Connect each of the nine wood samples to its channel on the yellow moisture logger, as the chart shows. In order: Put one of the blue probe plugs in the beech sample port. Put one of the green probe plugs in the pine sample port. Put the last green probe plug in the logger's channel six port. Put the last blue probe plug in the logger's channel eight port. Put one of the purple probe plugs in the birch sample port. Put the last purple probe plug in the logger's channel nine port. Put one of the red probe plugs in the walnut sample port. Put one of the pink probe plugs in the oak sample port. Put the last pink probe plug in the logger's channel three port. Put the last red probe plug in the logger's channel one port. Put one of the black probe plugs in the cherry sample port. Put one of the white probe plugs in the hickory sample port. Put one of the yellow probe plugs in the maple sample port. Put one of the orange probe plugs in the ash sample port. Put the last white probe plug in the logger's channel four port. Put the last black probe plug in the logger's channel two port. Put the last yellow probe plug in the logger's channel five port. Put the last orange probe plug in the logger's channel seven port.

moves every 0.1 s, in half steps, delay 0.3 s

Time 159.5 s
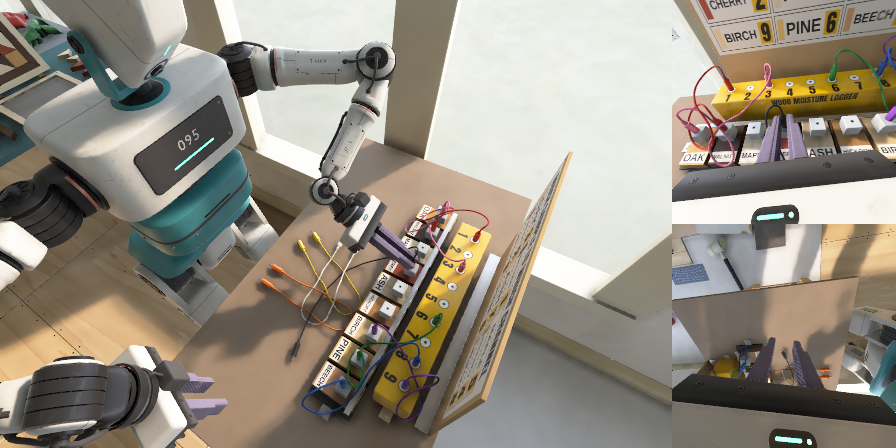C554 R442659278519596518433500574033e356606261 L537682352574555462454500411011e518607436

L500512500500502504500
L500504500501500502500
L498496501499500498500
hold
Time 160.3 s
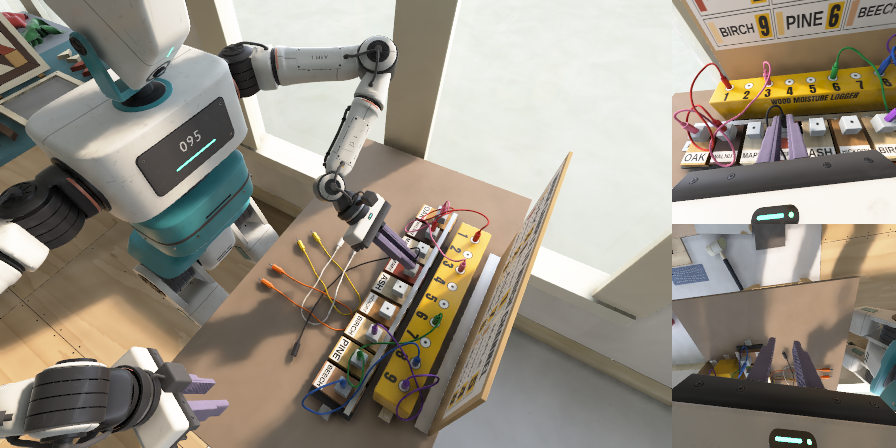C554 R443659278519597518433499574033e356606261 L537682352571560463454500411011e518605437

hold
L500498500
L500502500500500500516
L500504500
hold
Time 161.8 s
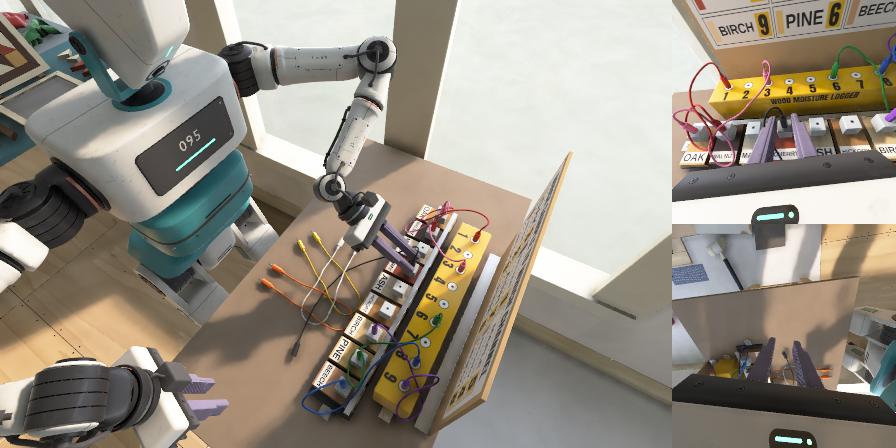C554 R442659278519597518433500574033e356606261 L538683352571560463454500411027e518606437

hold
R512504519501498497500 L488486507
R526506541503496496500 L472468515
R543510563503494496500 L458448524
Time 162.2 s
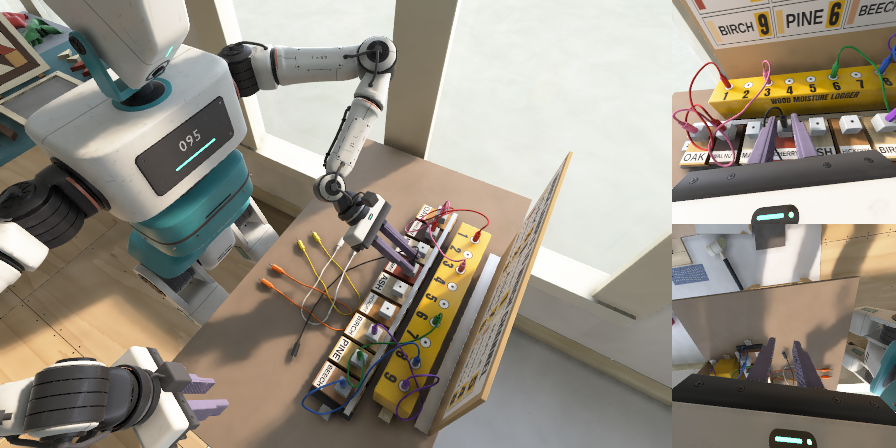C554 R442659278519597518433500574033e356606261 L537683352571560463454500411027e518606437

R556512581504492495500 L453436531503496505500e495454512
R559514591506490494500 L462430536510486519500e492436515
R560514593506490494500 L473428539516476535500
R561514594506492494500 L477446551515466542500
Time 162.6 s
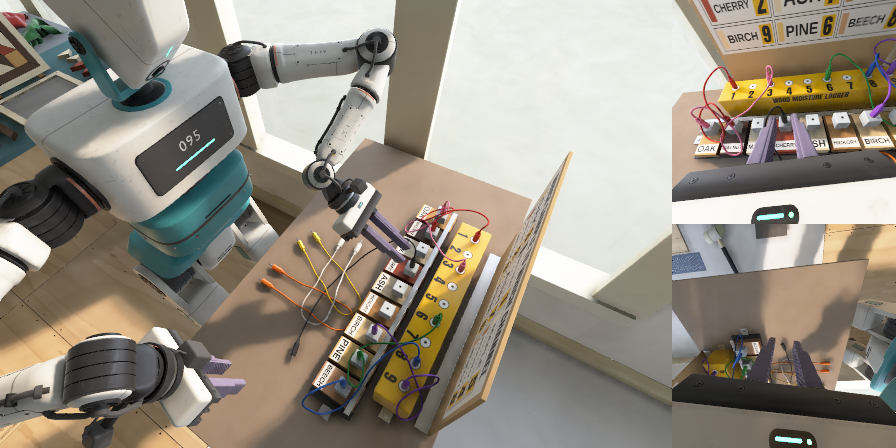C554 R449661288521596520430500572033e361607260 L530674356570561463454500411027e517602439

R563512593506492494500 L478468561512456539500
R563514593506492494500e589506510 L479488572508450532500
R563514593506490494500e593506517 L478500579503446528503
R563514593506490494500e591508522 L478508582501444527500
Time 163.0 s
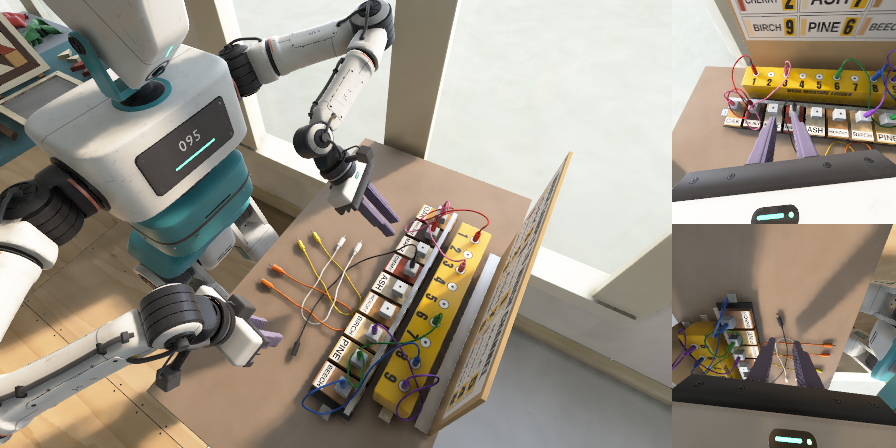C554 R463664309522594526425500567033e378608259 L524661366559579482472499404027e515590444

R563514593506492494500 L477510580499444528500
R564514595508492494500 L478508577496446527500
R564516595508492494500 L476508574493446526500
R564516595506492494500 L474508570490448528500
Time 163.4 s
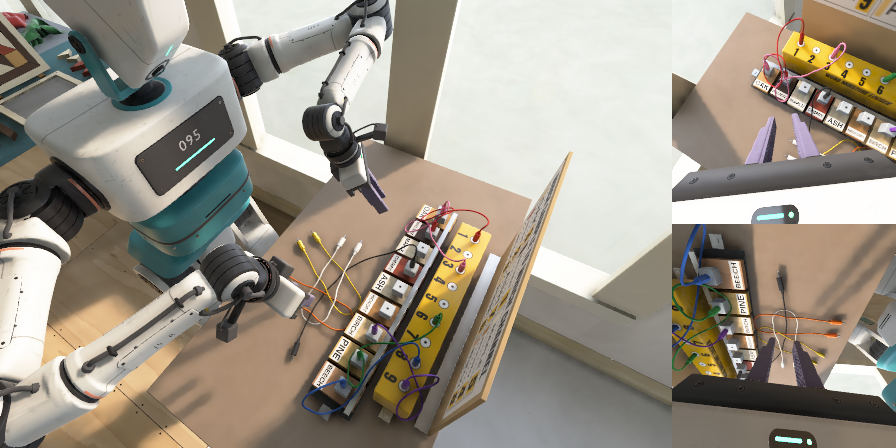C554 R477667329523592531421499561033e399610262 L519661383543590504512499401030e514589450

R564516595506490494500e581512555 L475508568487450527500
R564516595506490494500e574514558 L476506562483450527503
R562520592506492494500e567520562 L477504560480450526500
R552542577506494494500e549530554 L478504557478450523500
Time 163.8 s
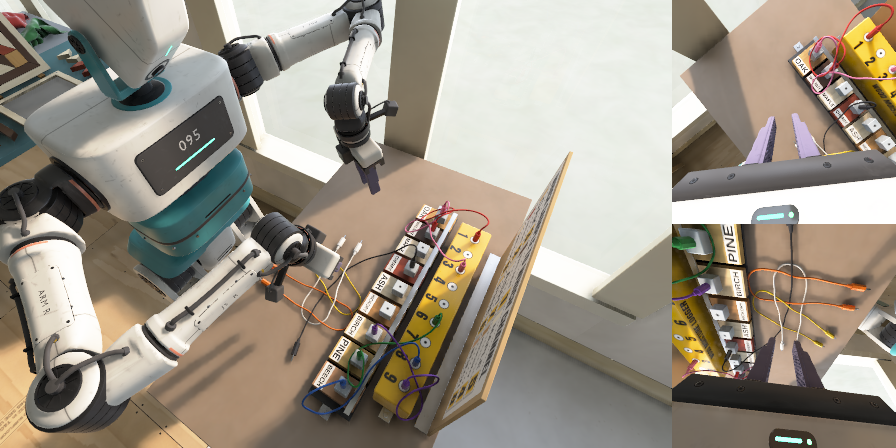C554 R490671351524590538417499556033e418614272 L514663399520597510550499414030e512592464

R540564558504494495500 L480504556475450522500
R525564534503496496500 L481502553474452520500
R513552516 L482502552473454517500
R505530504 L486502541477462512500
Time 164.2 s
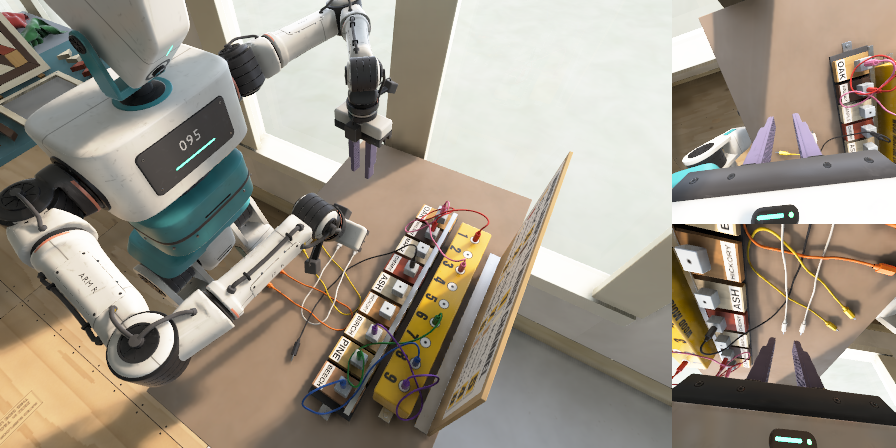C554 R502678369524587543413499550033e433618285 L509664412500600497579499439033e501600485

R502510499501500497500 L493502529483474507500
R501502497 L496502514493486504500
hold
hold
